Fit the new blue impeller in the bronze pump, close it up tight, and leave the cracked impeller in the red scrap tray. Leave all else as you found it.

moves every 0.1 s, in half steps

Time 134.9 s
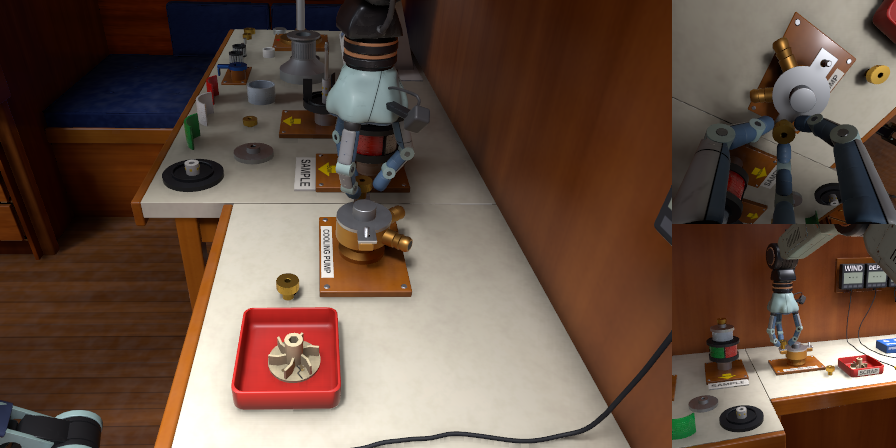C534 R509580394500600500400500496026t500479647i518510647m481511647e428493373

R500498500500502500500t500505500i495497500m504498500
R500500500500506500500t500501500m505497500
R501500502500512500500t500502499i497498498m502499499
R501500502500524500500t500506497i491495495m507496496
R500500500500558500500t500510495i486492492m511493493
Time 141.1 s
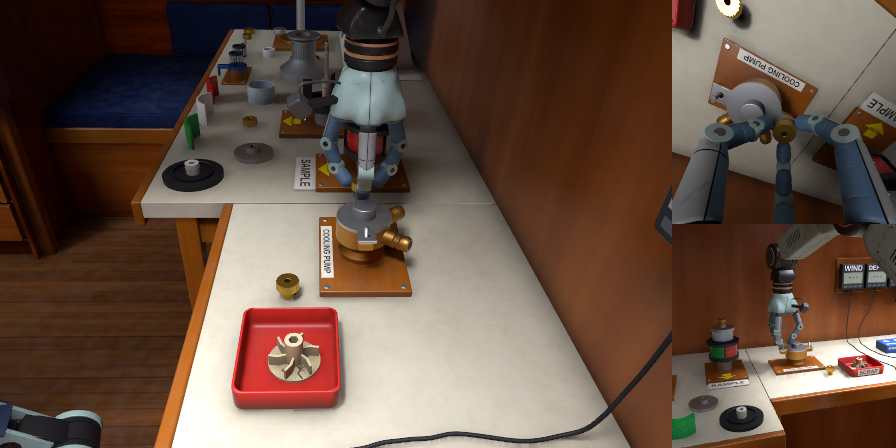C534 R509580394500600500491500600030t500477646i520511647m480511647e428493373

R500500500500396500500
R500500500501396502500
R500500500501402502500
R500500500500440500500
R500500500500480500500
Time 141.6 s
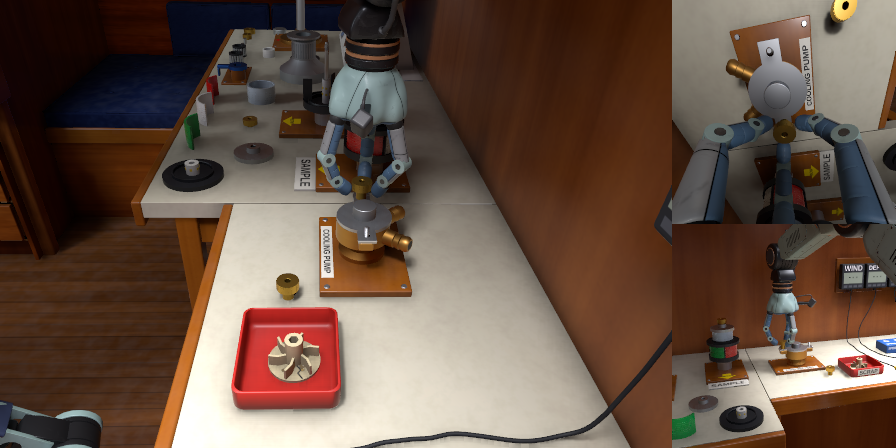C534 R509580394500600500419500559030t500477646i520511647m480511647e428493373

hold
hold
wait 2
Rt500505500i494497499m505498500
R500500500500502500500
hold
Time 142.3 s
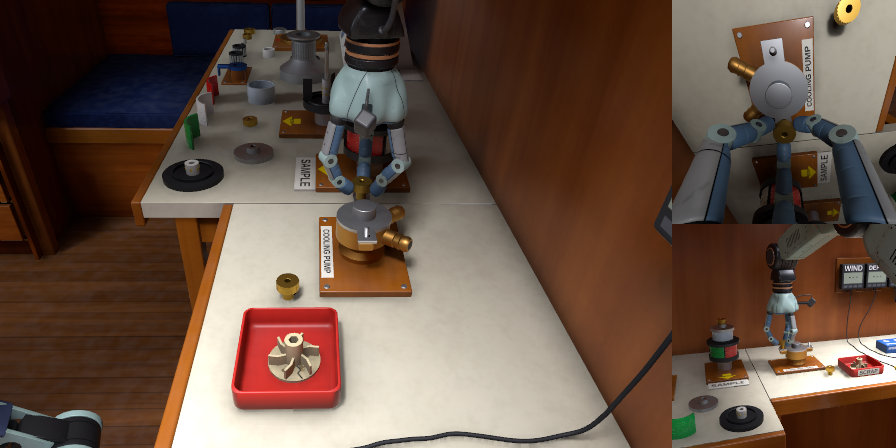C534 R509580394500600500419499558024t500480646i517510647m482510647e428493373

R498500501499504498500t500505500i500500499m505497500
R498498501499512498500t500502499i496498498m504498498
R500498500500526500500t500506497i490495495m509495495
R500500500500558500500t500508496i488494495m510494494
R500500500500590500500
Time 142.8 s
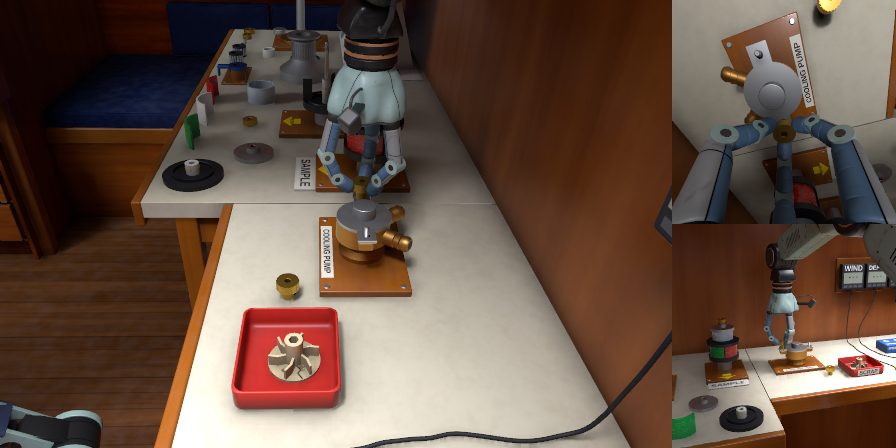C534 R509580394500600500429500571021t500482646i516509646m484510646e428493373

R500498500500604500500
R500498500500606500500t500509496i488494494m511493494
R500498500499606498500t500510495i486493493m512492493
R500498500499606498500t500511495m513492493
R500498500500608500500
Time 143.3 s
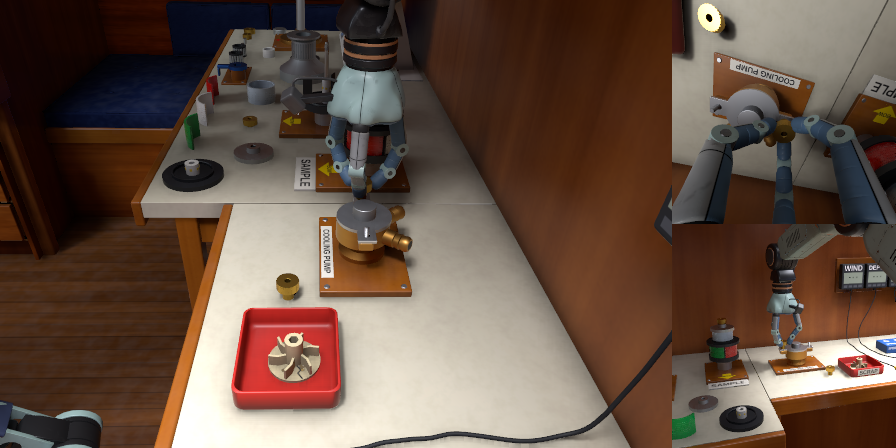C534 R509580394500600500520500598020t500482646i516509646m485509646e428493373

R500498500500606500500
R500498500500608500500
R500498500500606500500
R500498500500606500500
R500498500500608500500t500507497i490495496m508494496
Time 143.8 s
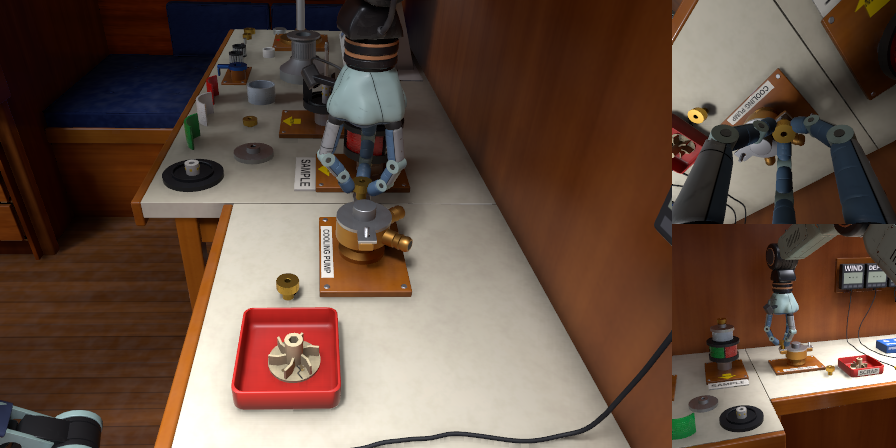C534 R509580394500600500597500525020t500482646i516508646m485509646e428493373

R500498500499608498500i490496496
R500498500499608498500
R500498500500606500500
R500498500500608500500
R501498502500608500500m508492495
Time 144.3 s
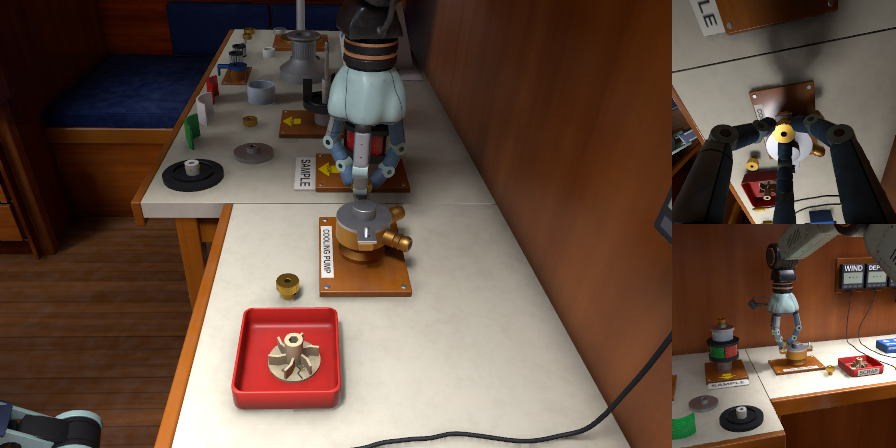C534 R509580394500600500572500431021t500481646i517507646m485511646e428493373

R501498502500610500500t500509496i487497495m508490495
R500500500498608501500i487500495m508487494
R500500500497608500500t500508497i488502496m506487495
R497500500499608498500t500509496i487503496m506484494
R497498500500608500500t500510495i486504495m507482492
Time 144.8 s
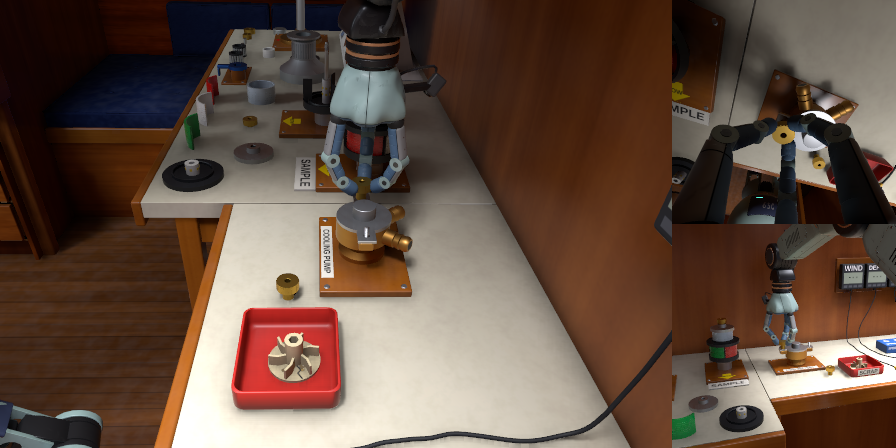C534 R510580394500600500479500402020t500482646i516503646m487514646e428493373

R497500500500608500500t500511495i483504494m507479492
R498500501499602498500i482505494
R498500501500562500500i483502493
R500500503500522500500
hold
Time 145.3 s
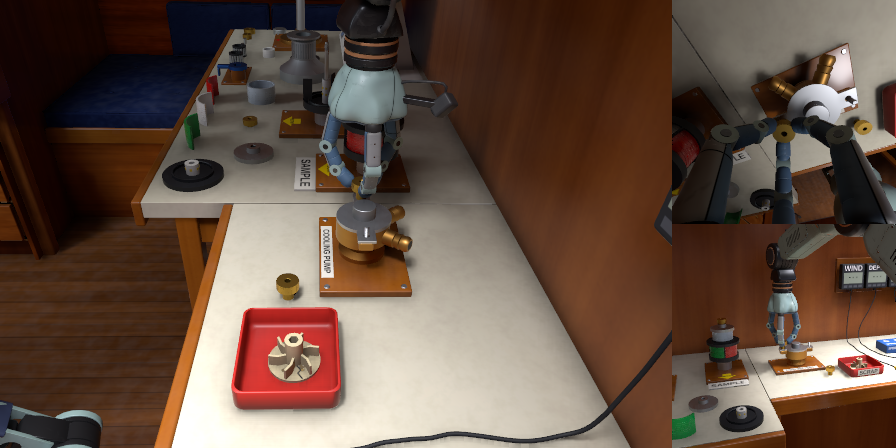C534 R509580394500600500422500438020t500482646i516509646m484508646e428493373

hold
hold
Ri483498493m511486492
hold
R500502500
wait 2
Rt500513494i481496491m513486491
R500502500500504500500t500515492i478495489m516484489
R500502500500514500500
R500500500500524500500m516484488
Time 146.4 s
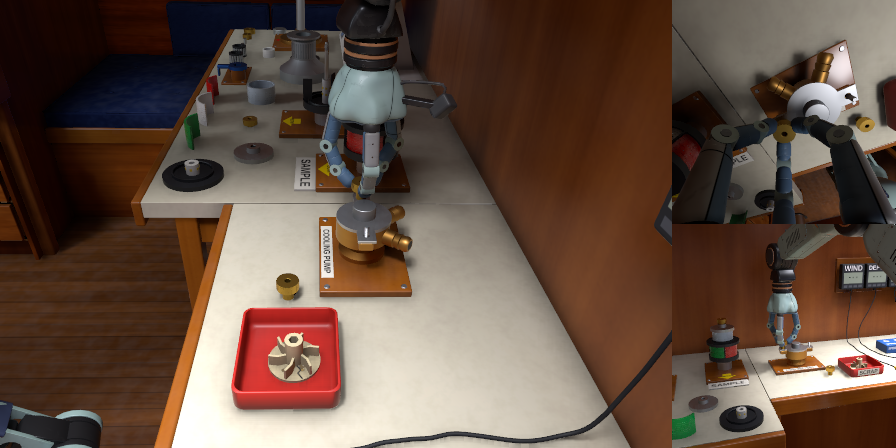C534 R509580394500600500419500441019t500483646i516508646m484509646e428493373

R500500500500528500500i478495488
R500502500500526500500
R500502500500518500500
hold
Ri476497489m514482489
hold
Rt500511494i483494492m513489492
R500500500t500504499i493499498m504495498
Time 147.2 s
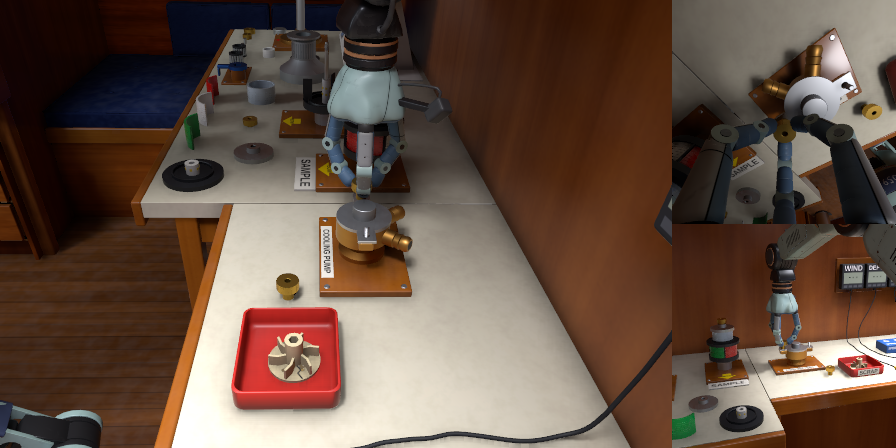C534 R509580394500600500411500455020t500482646i517507646m485510646e428493373

Rt500499500i501501500m499500500
R502500499t500497500i502502500m496501500
R500498497500500500500t500496500i503503500m496501500
R494484492500490500500
R488470484500476500500t500499500m498500500
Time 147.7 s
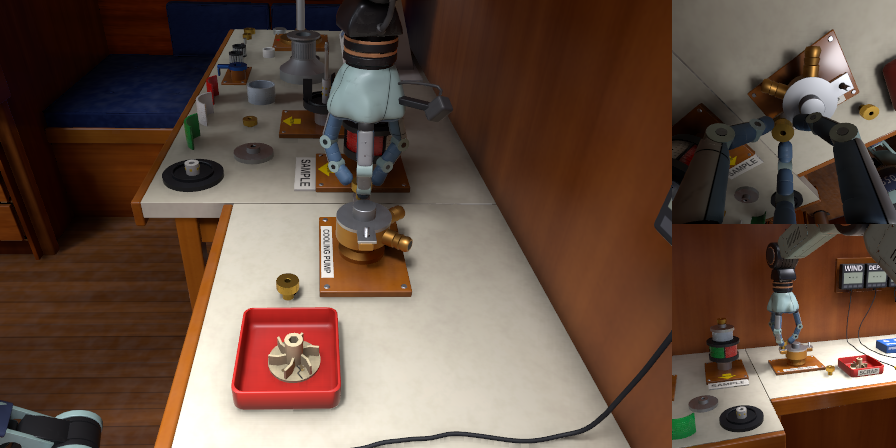C534 R509580393500600500411500454027t500478646i520508646m482512646e427492372

R480474475500450500500i501501500
R473486465501424502500t500499500i500502500m498500500
R471496459501410502500i500502500
R471500459500400500500t500498500i500502500
R471500459500398500500
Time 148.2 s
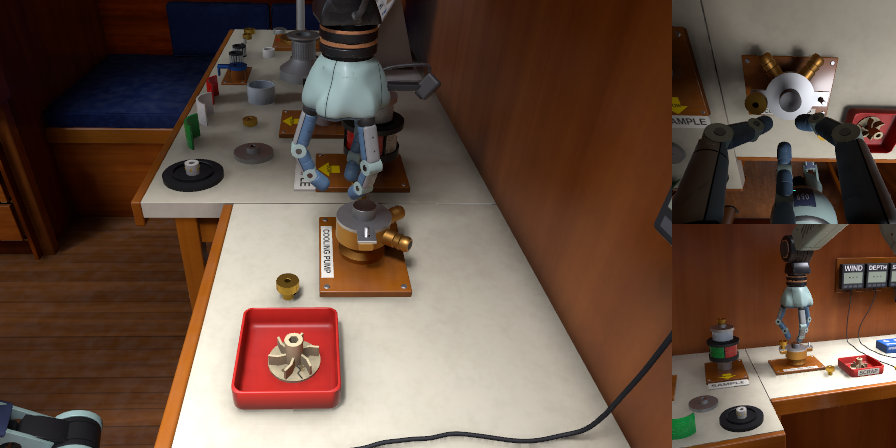C534 R502575384500600500464500407031t500477646i521511647m480512646e421483368

R471498459501398502500i500501500m499500500
R471500459501400502500
R470502458500400500500
R469504460500398500500
R471508459500398500500
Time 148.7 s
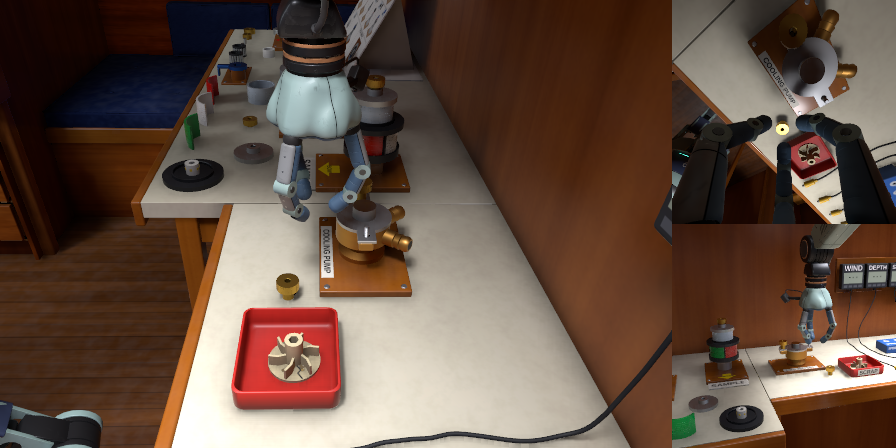C534 R495575373500600500548500413032t500476646i521512647m479512646e414476363

R475516464500400500500
R476524466498400501500
R480534472500408503500
R485540479501420502500
R491544487500446500500
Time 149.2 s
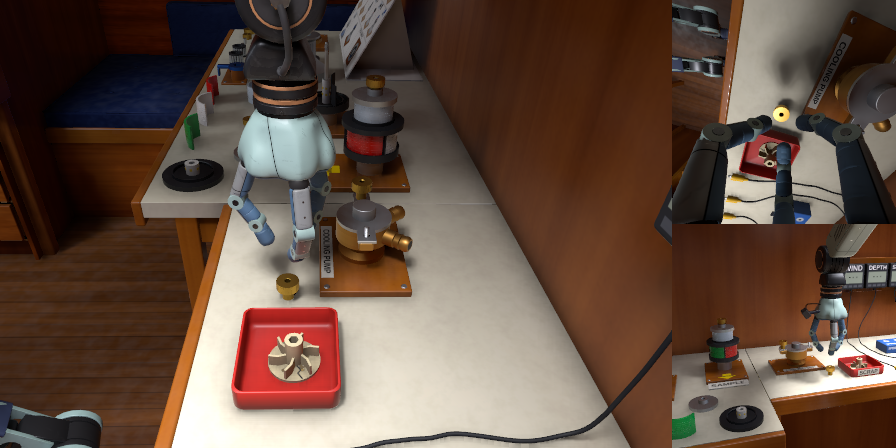C534 R488583363500600500600500492032t500476646i521512647m479512646e413475360

R495540493500476500500
R499522498500492500500
R500506500
hold
hold
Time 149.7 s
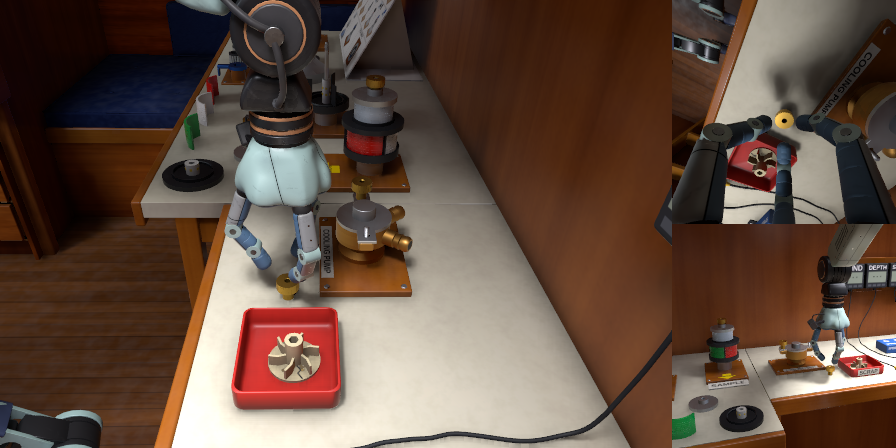C534 R487588363500600500600500503032t500476646i521512647m479512646e415476360

R500518500
R500536500
R500538500
R501528502
R500516500
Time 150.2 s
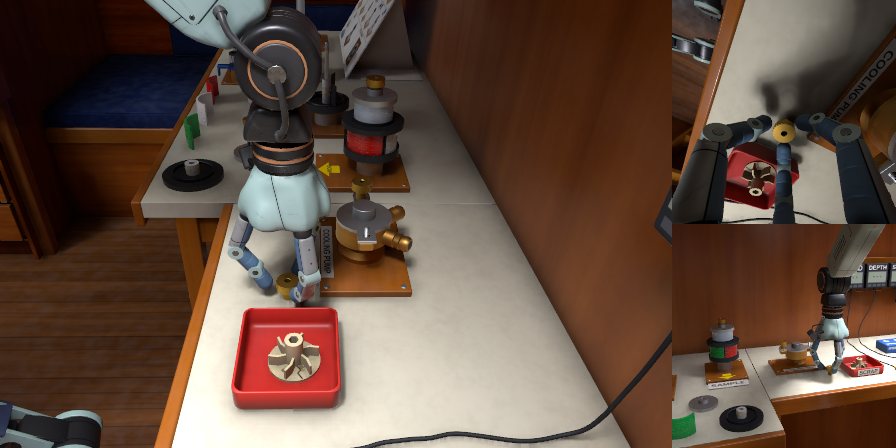C534 R487595363500600500600500503032t500476646i521512647m479512646e418479360

R500504500
hold
hold
Rt500504500i496498500m503498500
hold
Rt500504500i496498500m503498500
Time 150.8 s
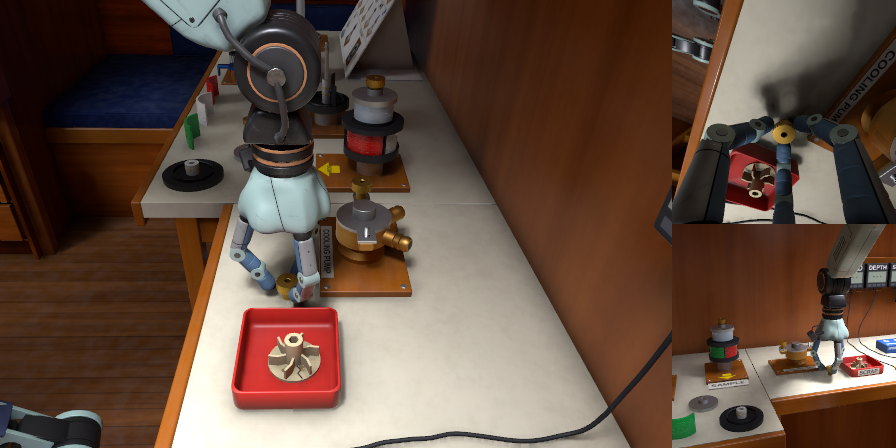C534 R487596363500600500600500503026t500479646i518510647m481511646e418479360

Rt500504500i496498500m504498500
Rt500504500i496498500
Rt500502501i499500500m501500501
Rt500504498i494496496m505497497
Rt500508496i488493493m512493494
Rt500512493i483490490m516490490
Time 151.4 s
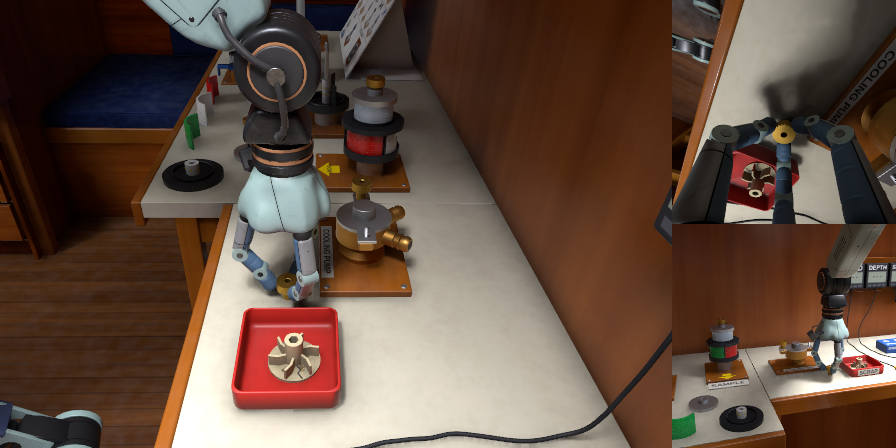C534 R487596363500600500600500503021t500482646i516509646m483509646e418479360

Ri484491492m515491492
R500490500
R500472500500498500500t500511495
R503460500500486500500
R504460502500468500500
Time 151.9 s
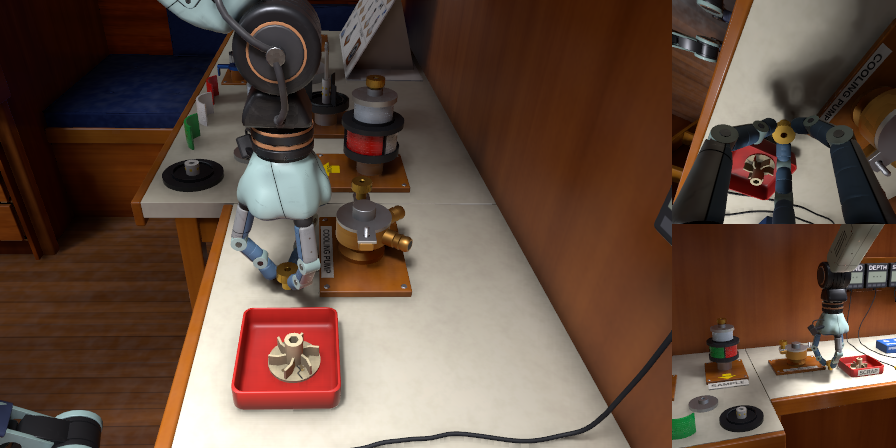C534 R488591363500600500600500507020t500482646i515509646m484509646e416478360

R507462503500444500500
R511462505500418500500
R515464507500406500500
R517466507501400502500
R520468508501398502500
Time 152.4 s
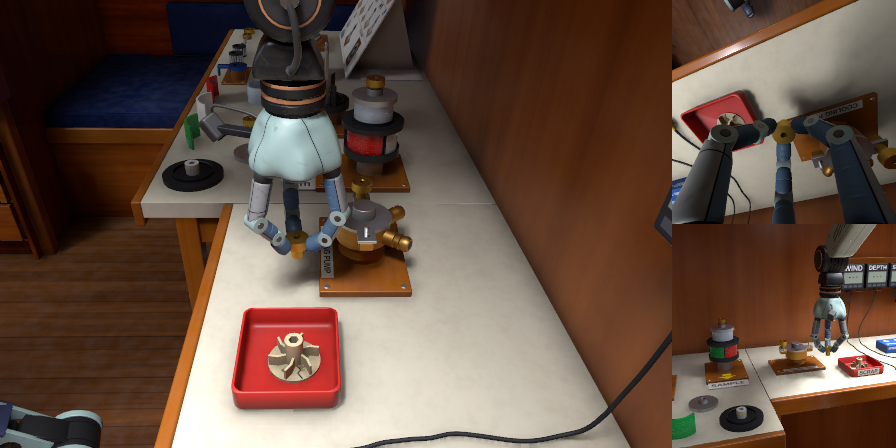C534 R491581364500600500567500574020t500482646i515509646m484509646e414476360

R521472509500398500500
R524474510500400500500
R527476510500398500500
R530480511500400500500
R531482512500400500500
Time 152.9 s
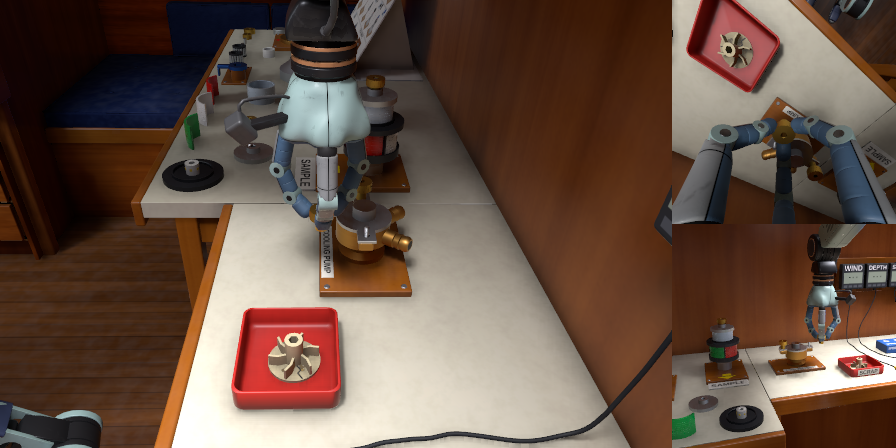C534 R498574367500600500477500597020t500482646i515509646m484509646e417478361

R532488514500398500500
R534492513503398500500
R536498513503400500500
R535504515500404500500
R528512512500418500500
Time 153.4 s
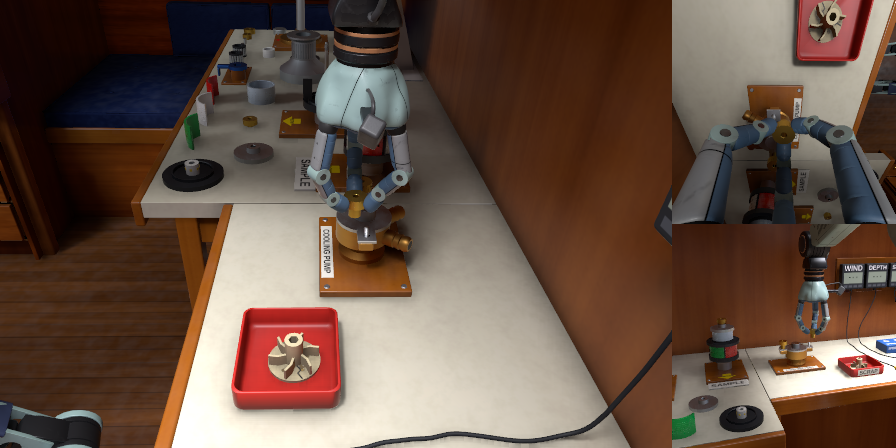C534 R507572371499600500407499538020t500482646i515509646m484509646e424485363

R520522508502444499500
R512520504502470499500
R506510501
R501502502499498498500
hold
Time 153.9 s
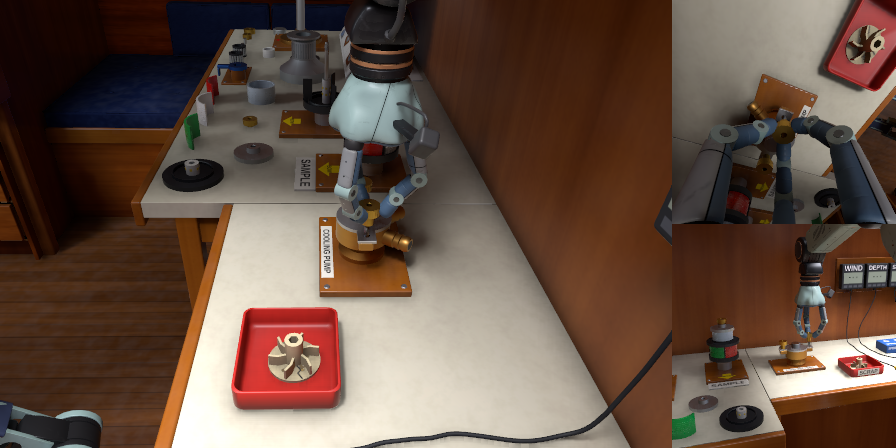C534 R510576372500600500401500511020t500482646i515509646m484509646e427489363

hold
R499508498
R499516498
R499516498
R500514500
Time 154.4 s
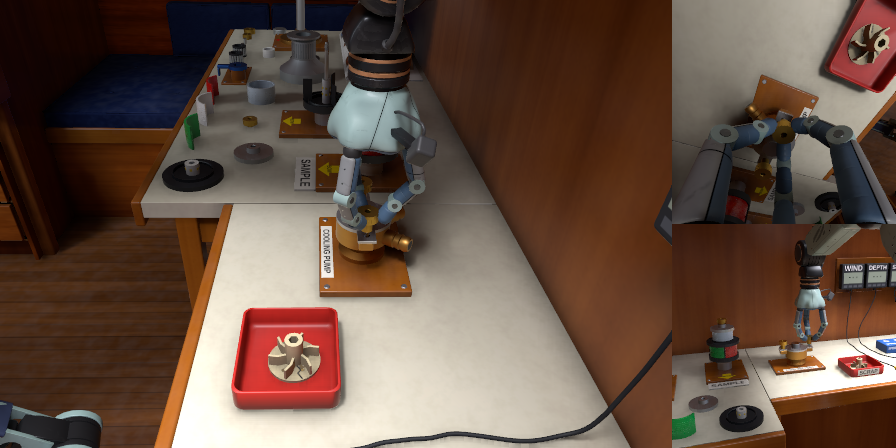C534 R510578372500600500401500511020t500482646i515509646m484509646e427489363

R500508500
hold
hold
R501502502500508500500
R501502502500522500500
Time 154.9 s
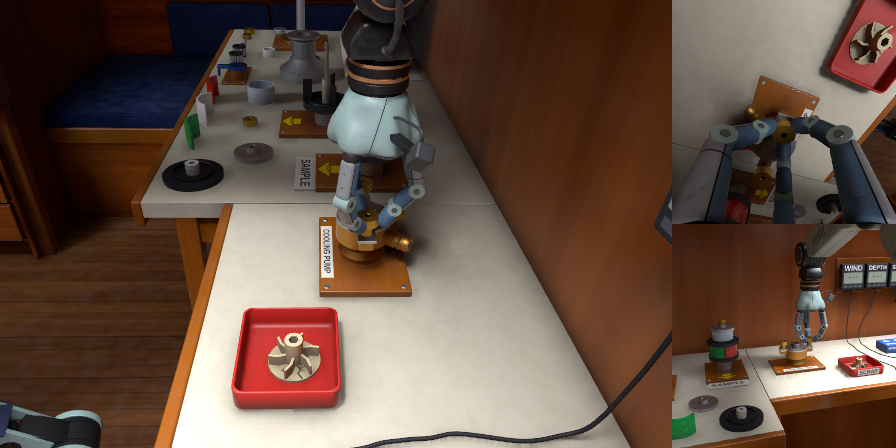C534 R510579372500600500401500513020t500482646i516508646m484509646e427490363

R501500502500556500500
R501502502500590500500
R501502502500604500500
R501500502500606500500
R501502502500608500500i483493491m513491493
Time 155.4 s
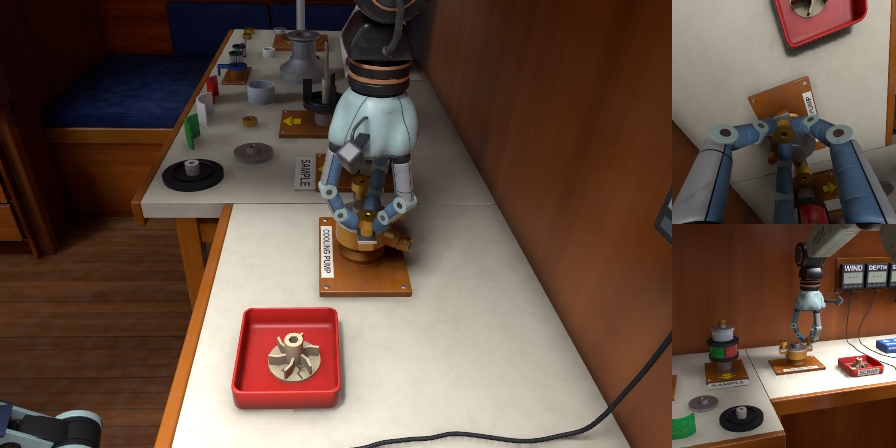C534 R510579372500600500440500580020t500482646i516508646m485509646e427490363

R501502502500610500500
R501502502499610498500
R501502502499610498500
R501502502500608500500
R501502502500608500500
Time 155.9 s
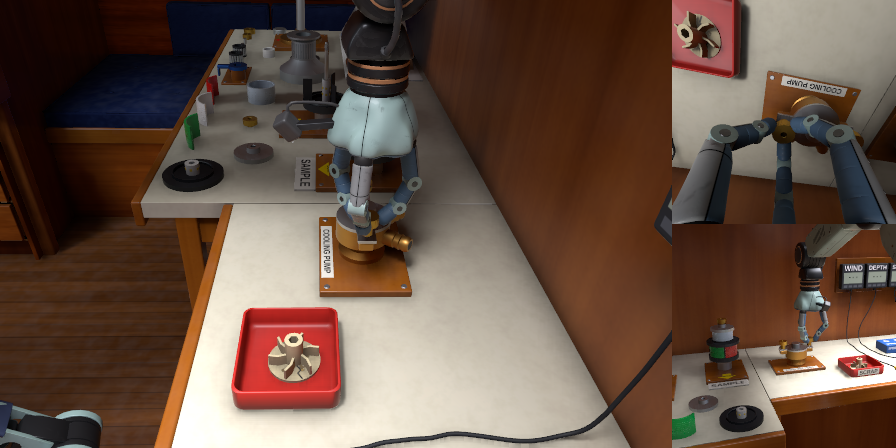C534 R510579372500600500539500592019t500482646i516508646m485509646e427490363

R500502500500608500500
R500502500500608500500
R501502502500608500500
R501502502500608500500
R500502500500610500500
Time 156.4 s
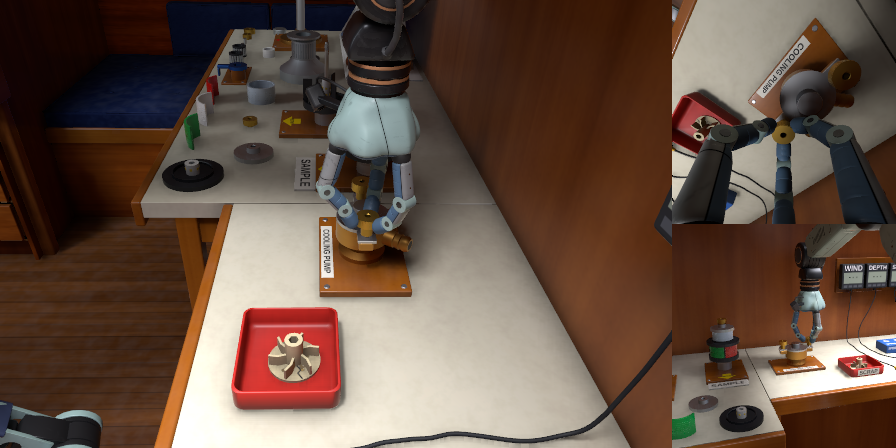C534 R510580372500600500597500524020t500482646i515508646m484509646e427490363

R500502500500608500500
R500502500500608500500i484494492m513491492
R500502500500610500500
R500502500499608498500
R500502500497608500500
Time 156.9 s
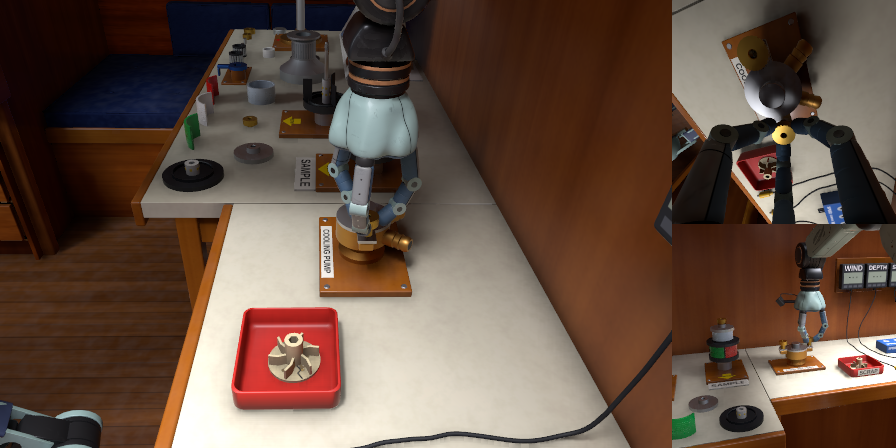C534 R510580372500600500562500422020t500482646i515509646m484509646e427490363

R500502500500608500500
R500502500500608500500
R500502500500608500500
R498502501500608500500
R498502501500608500500i485492492m514491492
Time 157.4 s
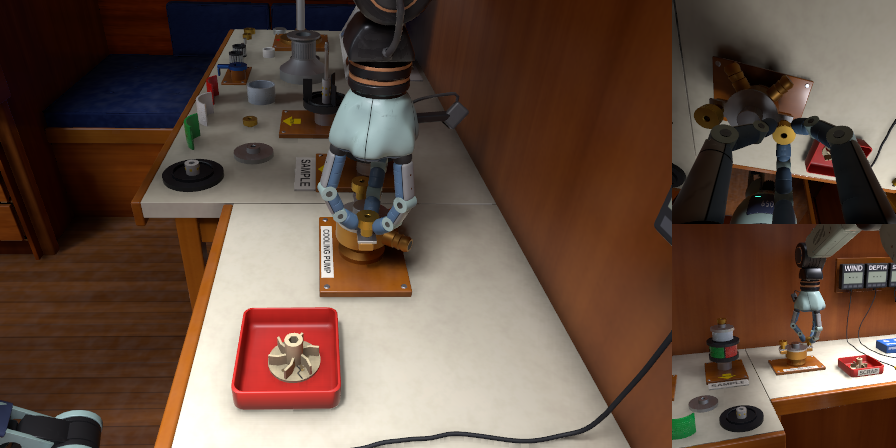C534 R510580372500600500465500406020t500482646i515509646m484509646e427490363

R498502501498610501500
R500502503498610501500
R500502503499600498500
R500502503499562498500
R501502502500522500500
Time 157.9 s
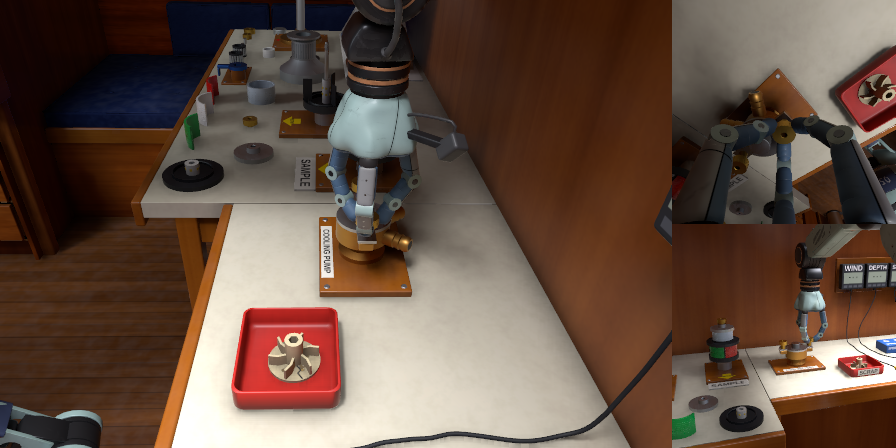C534 R510580372501600500406500465020t500482646i515509646m484509645e427490363

hold
hold
R500500503500498500500t500506498i492496497m507495497
R500498503500488500500t500501500i499500500m501500500
R501498502500450500500t500498500i502501500m498501500
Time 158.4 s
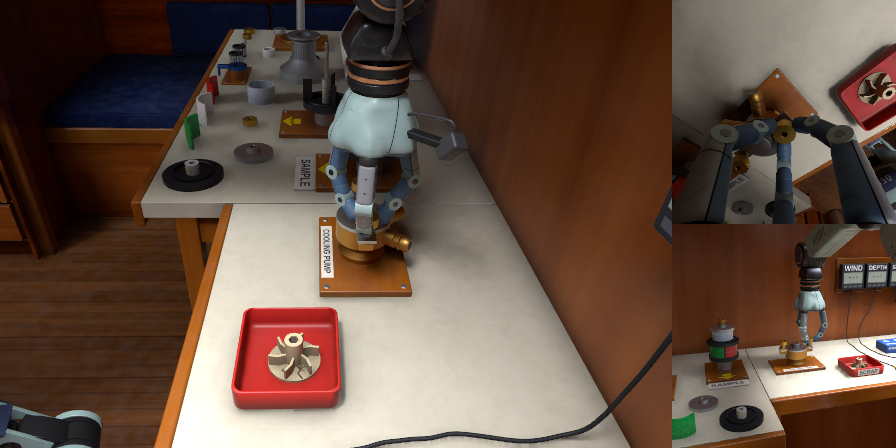C534 R510579372500600500408500462022t500482646i517510647m483510646e427490363

R500498500501412502500t500497500m497501500
R500500500501394502500i501500499
R500500500500390500500
R500500500502390499500m501500500
R500500500503390500500
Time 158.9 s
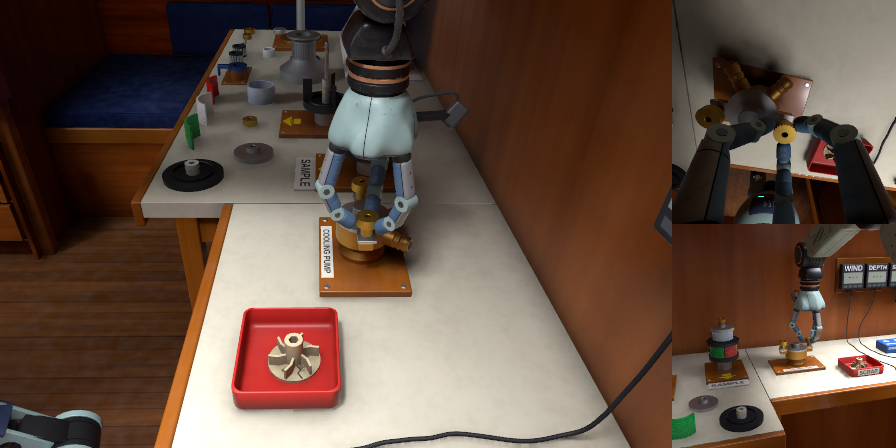C534 R510579372500600500483500402026t500479646i518510646m482510646e427490363

R500500500500392500500
R500500500500390500500i502501500m499500500
R500498500500390500500
R500500500501390502500
R500500500501390502500t500499500m500501500
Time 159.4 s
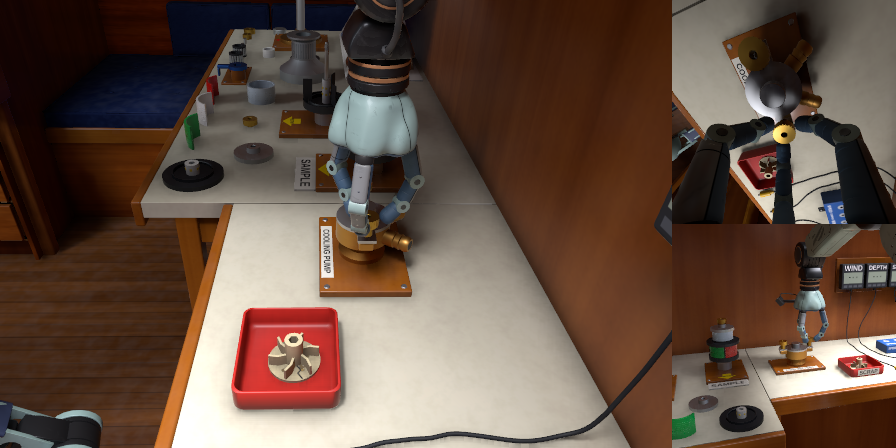C534 R510579372500600500570500428028t500479646i520511646m481510646e427490363

R500500500500390500500
R500500500500392500500t500499500m499501500
R500500500501392502500t500499500
R500502500501390502500m499501501
R500500500500390500500
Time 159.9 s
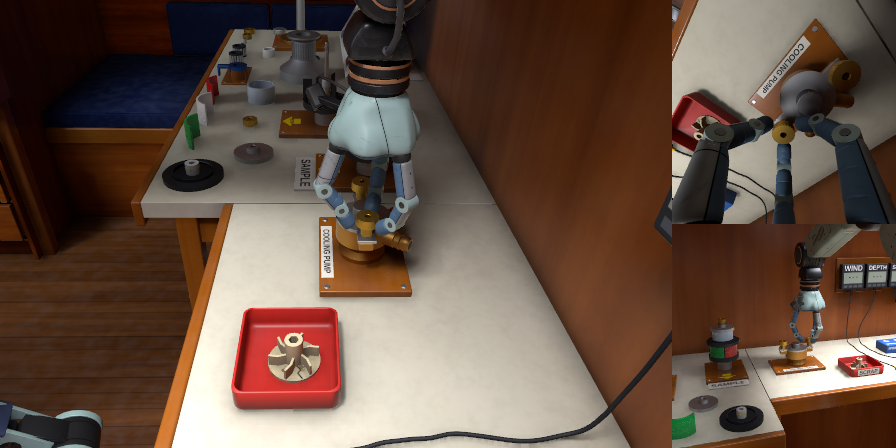C534 R510580372500600500594500535030t500477646i520511646m480512646e427490363

R500500500500390500500t500499500
R500500500501392502500
R500500500501392502500
R500500500502390499500
R500500500502390499500
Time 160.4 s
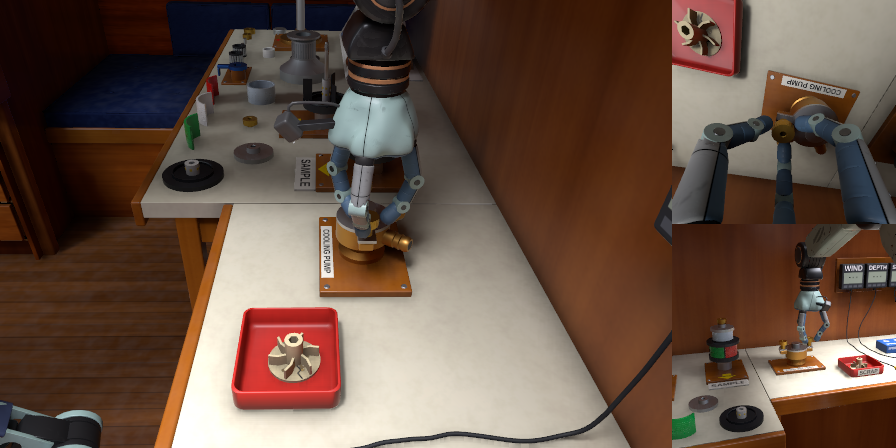C534 R510579372500600500517500599030t500477646i520511646m480512647e427490363

R500500500500392500500
R500500500500390500500
R500500500500388500500
R500500500500392500500
R500500500500392500500
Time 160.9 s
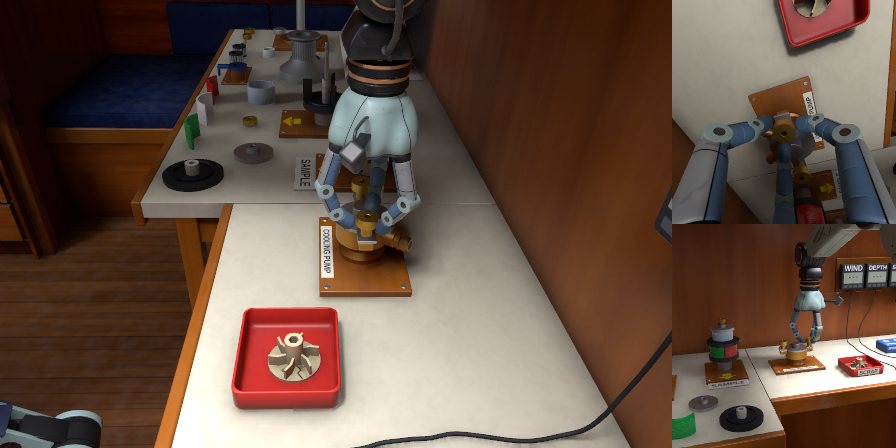C534 R510579372500600500423500564030t500477646i520511646m480512647e427490363

R500500500500390500500
R500500500500398500500
R500500500500438500500
R500500500500478500500
hold
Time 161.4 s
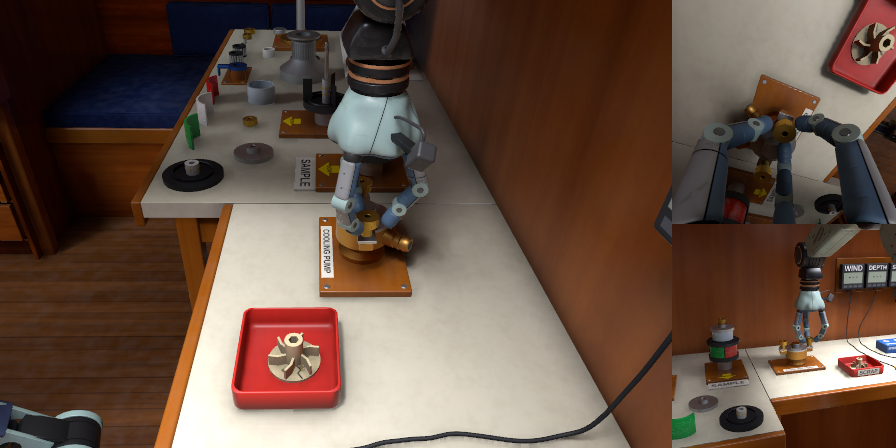C534 R510579372500600500401500510030t500477646i520511646m480512647e427490363

hold
Rt500504501i497498501m505497500
hold
R500500500500502500500t500504500i496498500m505497499
R500500500500504500500t500506500i495497500m505497500
R500500500500512500500t500506500i499499500m501499500
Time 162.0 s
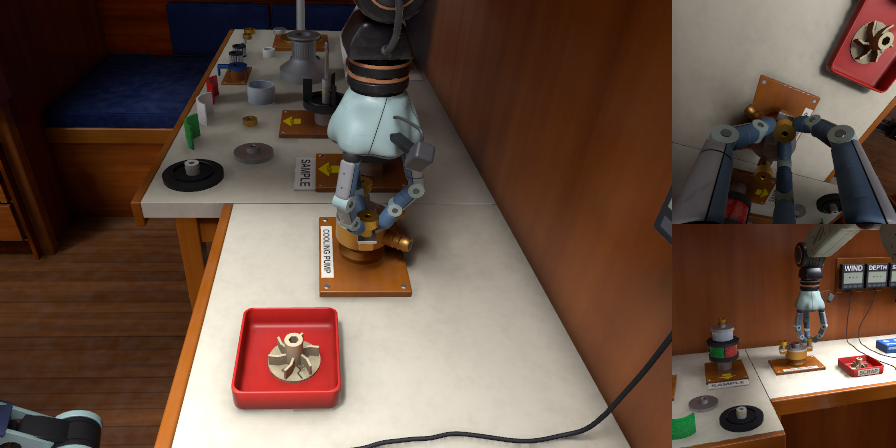C534 R510579372500600500401500513022t500481647i517510648m484510647e427490363

R500500500500526500500t500505498i493496497m506496497
R499500498500558500500t500509495i487493493m512492493
R499500498500590500500t500513492i481490489m517489489
R500500500500604500500i482491490
R500500500498608501500i483492491
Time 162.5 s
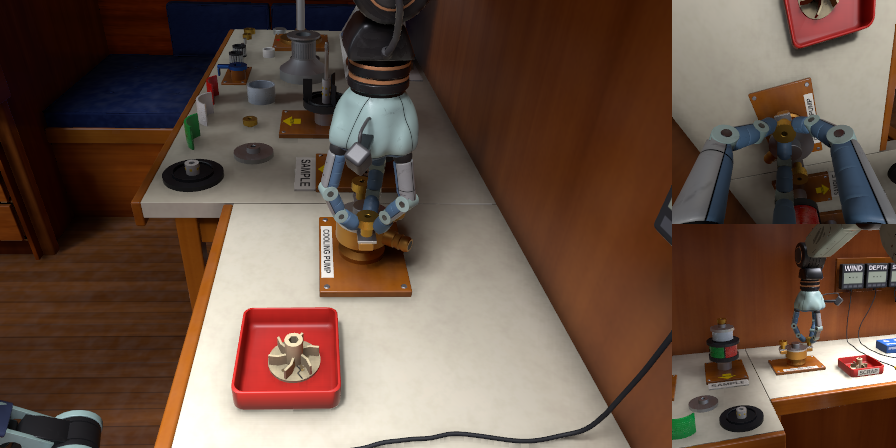C534 R510580372500600500427500568019t500482646i516509647m486509646e427490363

R500498500498608501500t500512494m515490491
R498498501500608500500
R498498501499608498500
R500498500499608498500
R500498500500606500500
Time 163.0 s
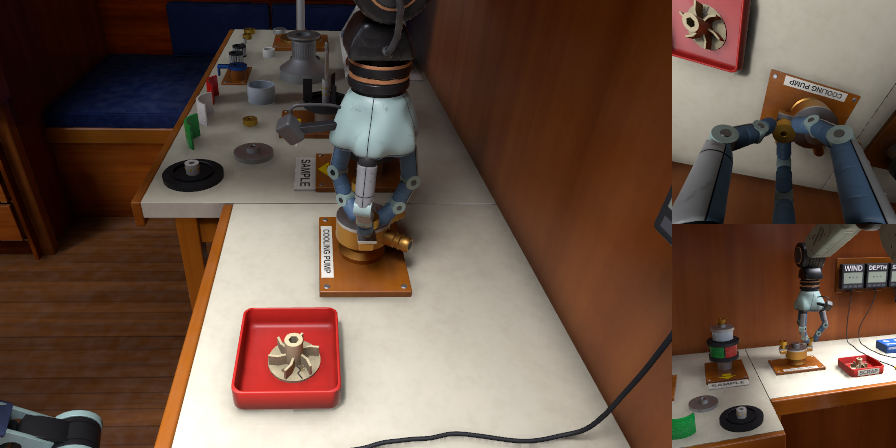C534 R510580372500600500531500595019t500482646i516509646m485508646e427490363

R498500501500608500500
R498500501500606500500
R498498501500608500500
R498498501500610500500
R498500501500608500500
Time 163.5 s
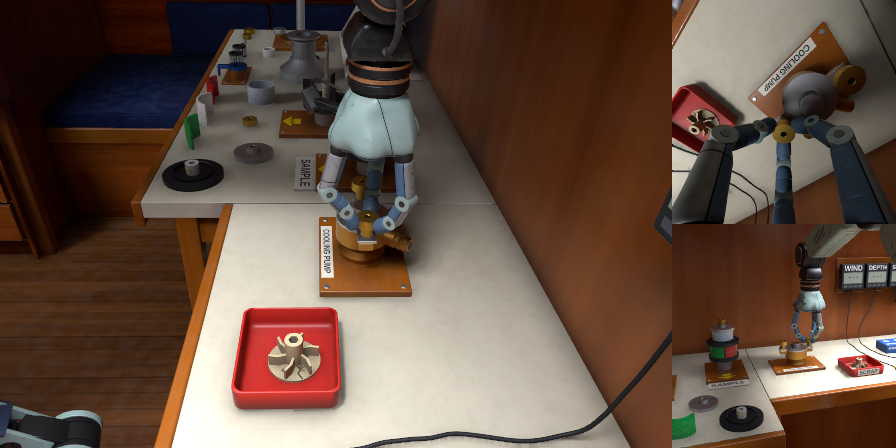C534 R510580372500600500597500523019t500482646i516509646m485508646e427490363

R498500501500608500500
R500498503498608501500
R500498503498608501500
R501500502499608498500
R500500500499608498500
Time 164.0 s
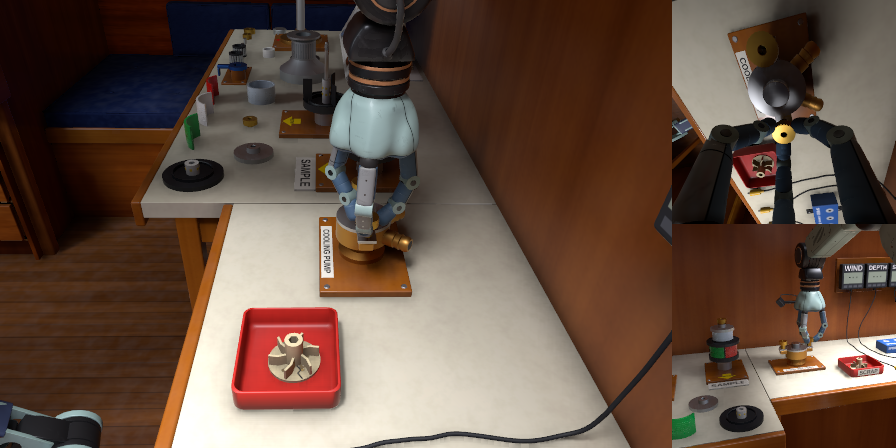C534 R510580372500600500570500429019t500482646i515509646m485508646e427490363

R500498500500608500500m517491490
R501500502500610500500
R501500502499610498500
R501498502499606498500
R501498502500608500500
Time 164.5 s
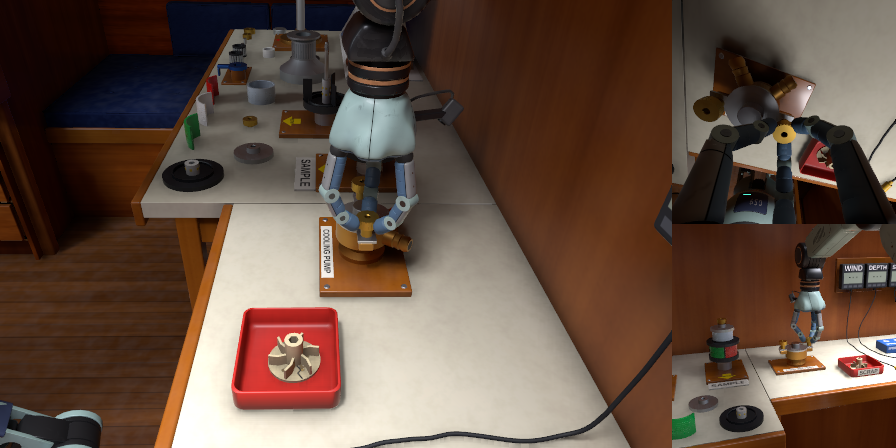C534 R510580372500600500485500401019t500482646i516509646m485509646e427490363

R500500500500608500500
R500500500499608498500
R500498500497608500500
R500500500498600501500
R500500500500562500500
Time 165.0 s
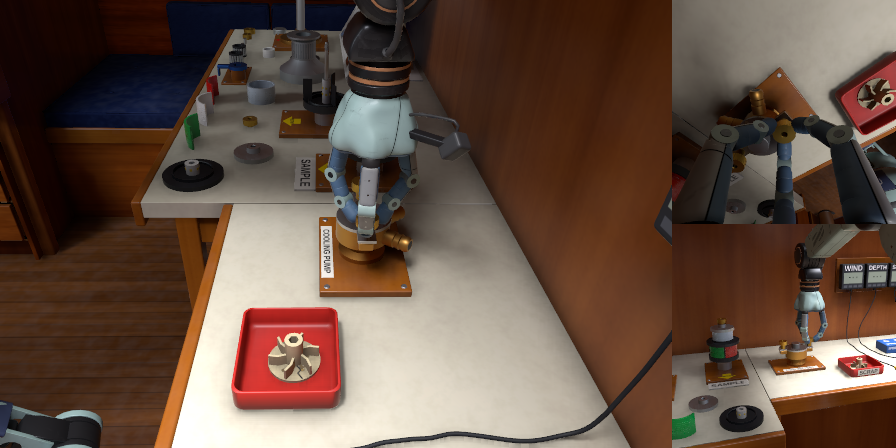C534 R510580372500600500408500460019t500482646i516509646m485509646e427490363

hold
R500498500500504500500
hold
hold
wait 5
R500498500500498500500t500506497i492496496m508495496
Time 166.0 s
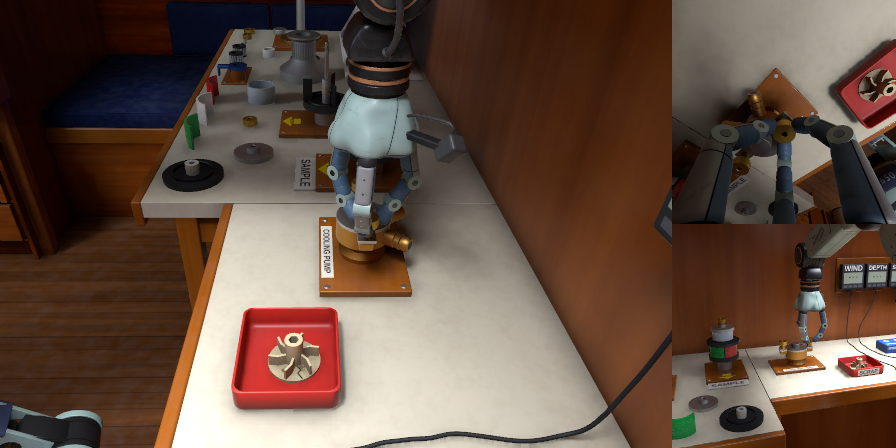C534 R510580372500600500405500469019t500482646i516509646m485509646e427490363

R500498500500490500500t500499500i499500500m501500500
R500498500500452500500t500498500i502501500m498501500
R500498500500412500500t500496500i503502500m497502500
R500500500502396499500
R500500500503392500500
